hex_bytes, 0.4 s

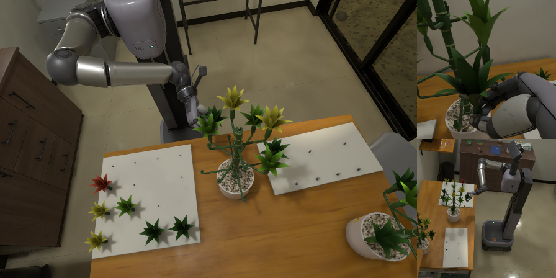R -31 564 346, 76 59 -27, -34 1 -94, 7, tips 13 29 104, 20 48 105, 5 48 105, -9 36 47. Base. Camera 807, -8 88 47, 100 9 0

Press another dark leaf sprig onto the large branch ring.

8628368938127FF7F3FFF800800800800800800800800800800800800800800800
